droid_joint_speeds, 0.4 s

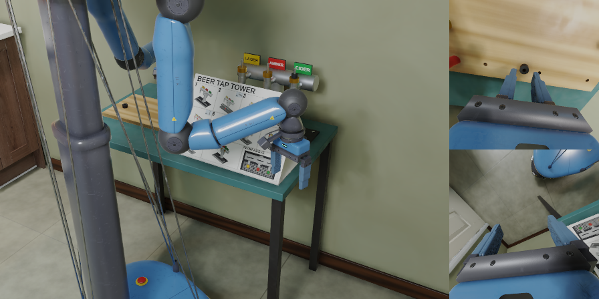R joints 41 -10 125 0 -113 -41, 290 -400 186, 1 -1 -100, 0 100 -1, 94. L joints 34 23 63 0 -86 -14, 486 490 72, 0 0 -100, -35 94 0, 33. Torso joints 771. Base. Camera -616 -1202 969, 55 66 -50, 76 -64 -1

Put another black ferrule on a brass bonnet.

[0.00, 0.00, 0.00, 0.00, 0.00, 0.00, 0.00, 0.00, 0.03, -0.15, 0.00, 0.11, 0.00, 0.65, 0.000, 0.000, 0.000, 0.000]
